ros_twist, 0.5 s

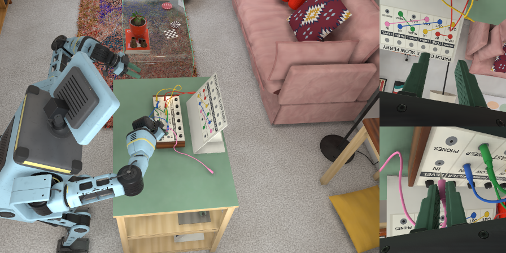R 579 159 862, 54 32 -78, -51 86 0, 9. L 458 379 1066, 81 -7 -59, 8 100 0, 34. Base. Camera 458 -878 2350, 14 58 -81, 99 -12 8

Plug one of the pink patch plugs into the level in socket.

right_twist: {linear: {x: 0.000, y: 0.001, z: -0.010}, angular: {x: 0.00, y: 0.00, z: 0.00}}
right_gripper: {position: 0.000}
left_twist: {linear: {x: 0.000, y: 0.000, z: 0.000}, angular: {x: 0.00, y: 0.00, z: 0.00}}
left_gripper: {position: 0.034}
cmd_vel: {linear: {x: 0.000, y: 0.000}, angular: {z: 0.000}}
